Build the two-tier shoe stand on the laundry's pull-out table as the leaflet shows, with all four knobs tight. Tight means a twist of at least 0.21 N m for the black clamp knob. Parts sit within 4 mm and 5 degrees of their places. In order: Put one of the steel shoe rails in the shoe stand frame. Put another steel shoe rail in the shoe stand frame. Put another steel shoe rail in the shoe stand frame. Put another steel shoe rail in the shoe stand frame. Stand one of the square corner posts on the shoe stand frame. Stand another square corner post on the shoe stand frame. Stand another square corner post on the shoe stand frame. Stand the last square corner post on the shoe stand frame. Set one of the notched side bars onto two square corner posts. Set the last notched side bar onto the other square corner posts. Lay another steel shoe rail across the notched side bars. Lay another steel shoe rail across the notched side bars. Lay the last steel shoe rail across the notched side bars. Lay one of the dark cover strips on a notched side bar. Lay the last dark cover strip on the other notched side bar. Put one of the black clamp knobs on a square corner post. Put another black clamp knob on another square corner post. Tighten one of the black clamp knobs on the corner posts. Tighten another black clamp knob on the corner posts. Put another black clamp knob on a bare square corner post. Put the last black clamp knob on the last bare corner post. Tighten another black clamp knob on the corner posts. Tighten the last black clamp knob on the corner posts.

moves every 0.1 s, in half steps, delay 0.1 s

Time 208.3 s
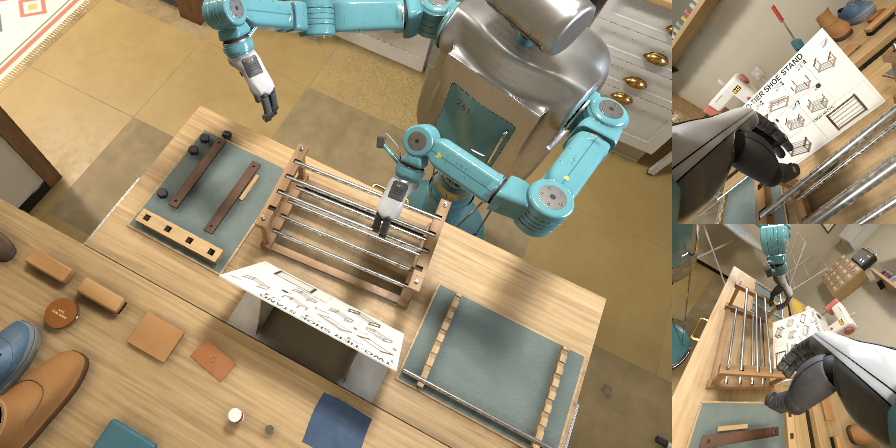C565 R470729433500600500553500415037t515521625i521573626m504573626e499717491 L546755370495599488539513591020t515471624i521436625m504436625e620711358

L584480436498502499500
L576502424497502501500e596504455
L565524418496502500500e593514462
L555540416496502500500e588520471
L550548414496502500500e581524479
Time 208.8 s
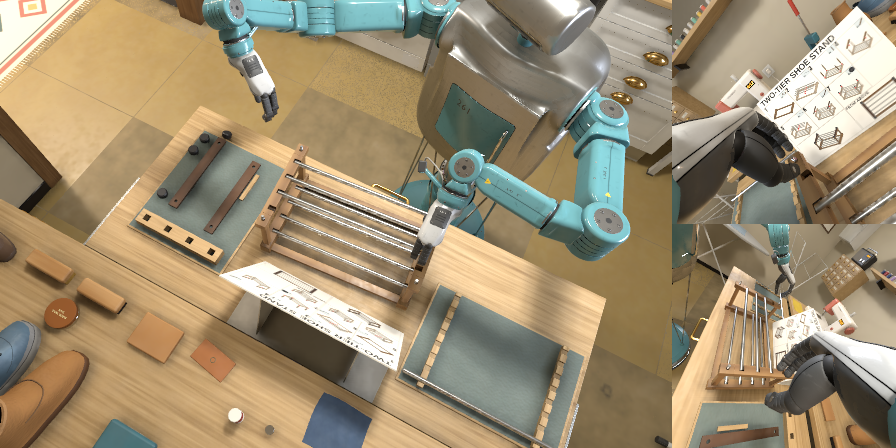C565 R470730433500600500553500415037t515521625i521573626m504573626e499717491 L565757350494599485541516590020t515471624i521436625m504436625e644713347

L550548414495502502500e583526484
L550550414e576528490
L549550416497500503500e572526495
L549550416497502503500e571524499
L549550416495502502500
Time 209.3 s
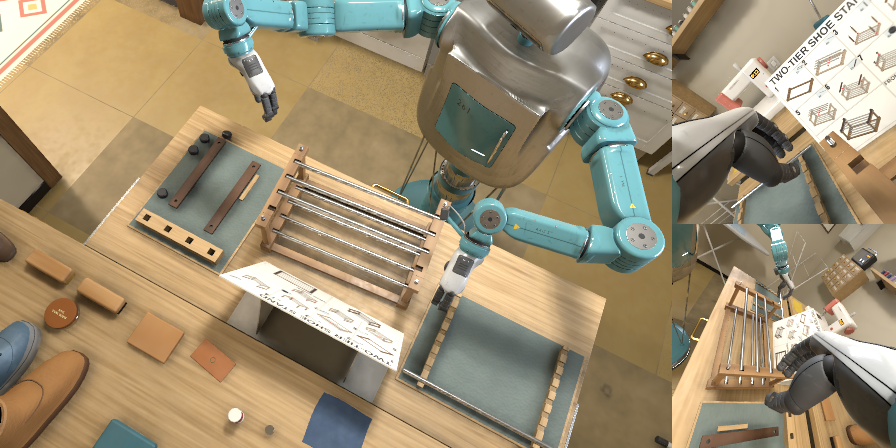C565 R470730433500600500553500415037t515521625i521573626m504573626e499717491 L576769330492598483541519589020t515471624i521436625m504436625e660719345

L550550414
L550552414497502501500
L549550416497502503500
L549548416495502502500e536514507
L547548415495502502500e528510506
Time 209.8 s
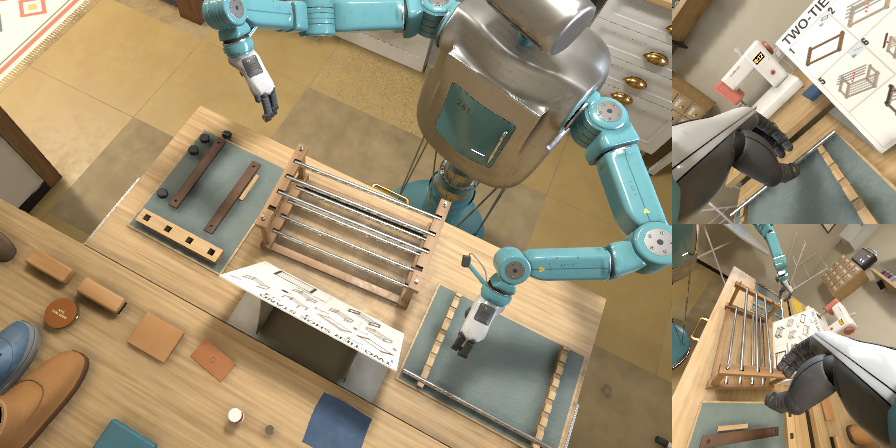C565 R470730433500600500553500415037t515521625i521573626m504573626e499717491 L589782308490597480543522588020t515471624i521436625m504436625e675725346

L547550415495502502500e519514505
L549550416e513516505
L548548418497502503500e507518505
L544544423e497516501
L536536439497500503500
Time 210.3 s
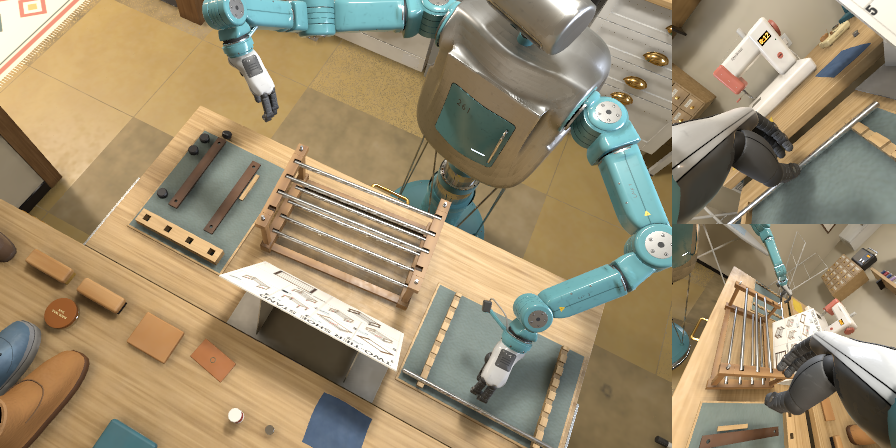C565 R470729433500600500553500415037t515521625i521573626m504573626e499717491 L601795285488597477544526586020t515471624i521436625m504436625e679728347

L523526457
L514520475497500501500
L505522491
L500518500
L498510499
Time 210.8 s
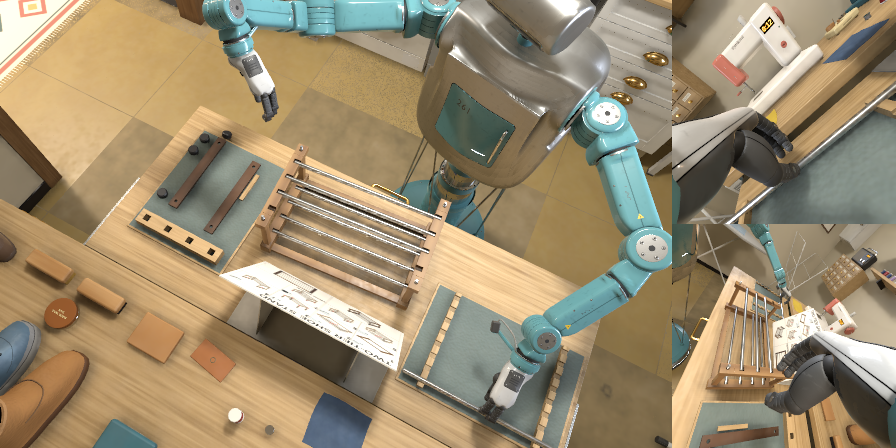C565 R470730433500600500553500415037t515521625i521573626m504573626e499717491 L606802277487596476544527586020t515471624i521436625m504436625e677732347

hold
hold
L499514497
L496530492
L495536492
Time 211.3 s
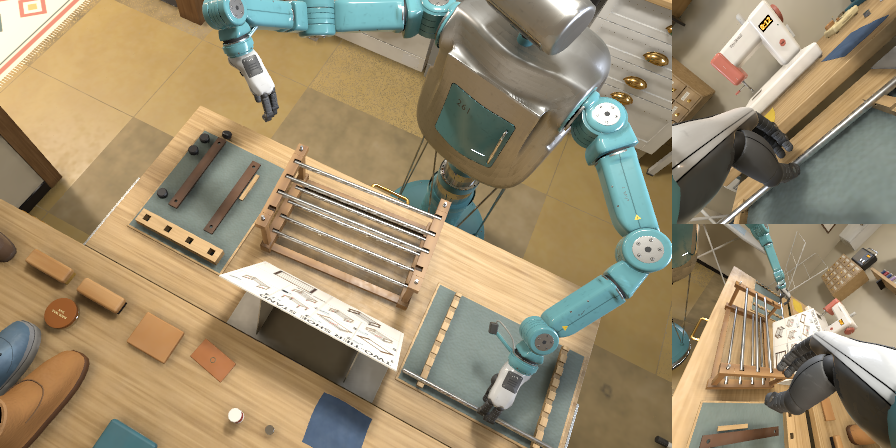C565 R470730433500600500553500415037t515521625i521573626m504573626e499717491 L605806276487596476544528586020t515471624i521436625m504436625e675734347

L495530492t501497500i500503500m500502500
L498518495t501495500i500505500m500505500
Li500505500
Lt500496500i499500500m501500500
Lt500496500i500499500m500499500
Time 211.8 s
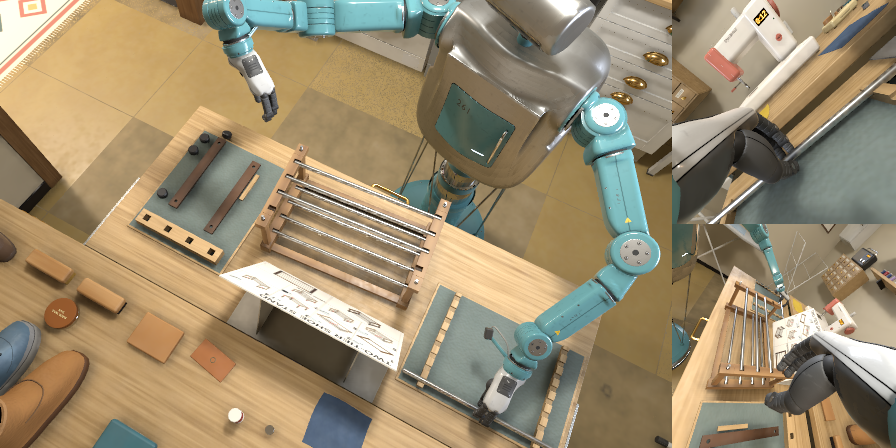C565 R470730433500600500553500415037t515521625i521573626m504573626e499717491 L604810275487596475544528586012t515466624i521439626m504439626e672737348

Lt500496500
Lt500496500
Lt500496500
L500490500t500498499i500504499m500502499
L500472500t500493497i499507498m500504498
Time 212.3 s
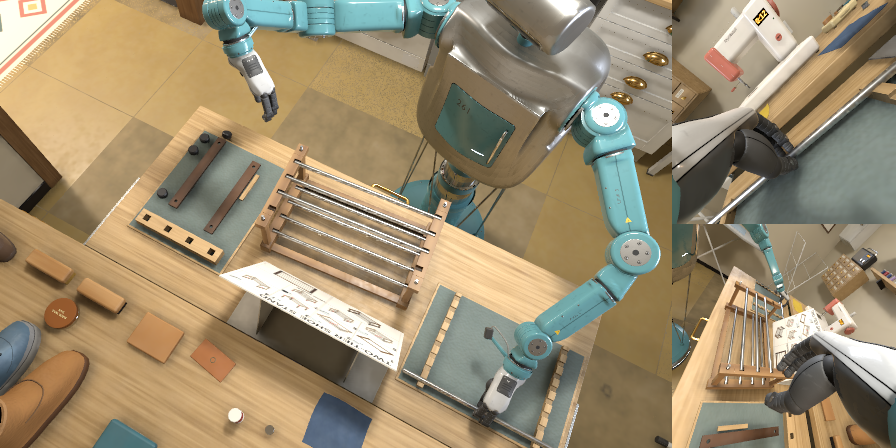C565 R470730433500600500553500415037t515521625i521573626m504573626e499717491 L605810275487596476544528586010t515462625i521438626m504437626e673737348

L501458498t501488495i499510497m500506498
L500456500
L500450500e510468495
L500438500m501503499
L500418500
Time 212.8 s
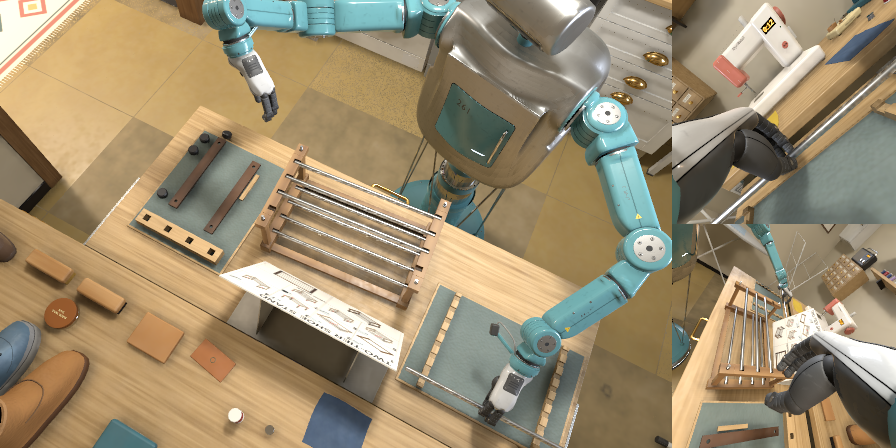C565 R470730433500600500553500415037t515521625i521573626m504573626e499717491 L605796275487596475544528585007t515461624i521440625m504439625e677729347

L500402500499498497500
L499392502
L499390502
L492394510e510458502
L475404527500498500500e498462499
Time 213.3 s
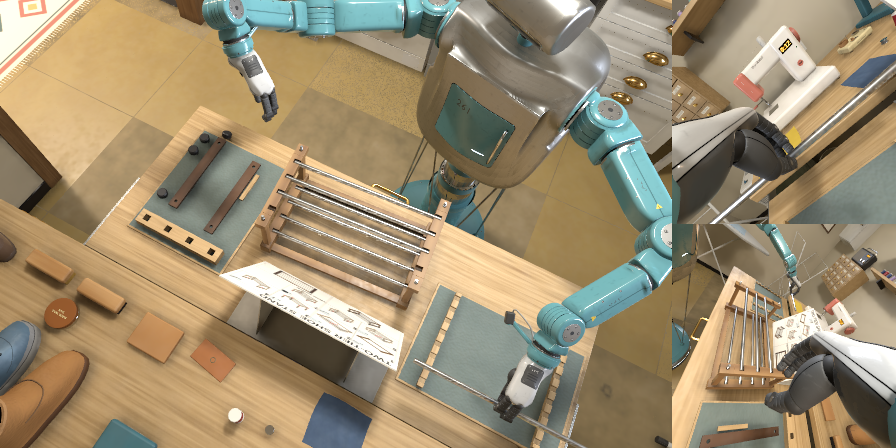C565 R470730433500600500553500415037t515521625i521573626m504573626e499717491 L605772275488596474543528586007t515461624i521440625m504439625e681721347

L457426546e488470498
L439456565501498498500
L431480576
L427494581
L426500583498498499500e450492492
